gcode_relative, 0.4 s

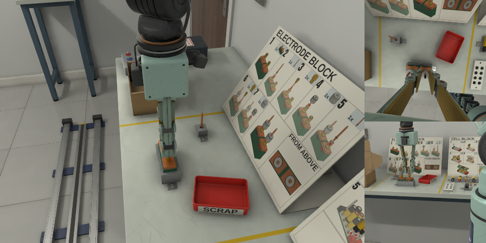R 543 -474 108, 0 0 -100, -100 6 0, 25. Camera 41 -412 574, 77 -15 -62, -20 -98 -1

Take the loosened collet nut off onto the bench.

G91 G1 X-0.1 Y0.1 Z6.9 A0.0 B0.0 C7.8 S0.0
